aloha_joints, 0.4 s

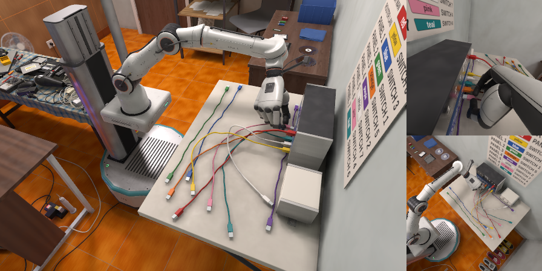R joints -6 45 53 -75 91 98, 848 -95 33, 43 -14 -89, -20 -98 6, 0, tips 25 52 154, 27 82 156, 9 64 89, -14 61 79, -31 59 72. Torso joints 309. Base. Camera 835 -800 698, -29 62 -73, 93 37 -5
[-0.108, 0.778, 0.921, -1.307, 1.593, 1.714, 0.00, 0.025, 0.052, 0.154, 0.027, 0.082, 0.156, 0.009, 0.064, 0.089, -0.014, 0.061, 0.079, -0.031, 0.059, 0.072, 0.309, 0.000, 0.000, 0.000]

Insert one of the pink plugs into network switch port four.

[-0.108, 0.802, 0.877, -1.315, 1.627, 1.685, 0.00, 0.027, 0.065, 0.147, 0.029, 0.070, 0.150, 0.009, 0.064, 0.089, -0.014, 0.061, 0.080, -0.030, 0.059, 0.073, 0.309, 0.000, 0.000, 0.000]
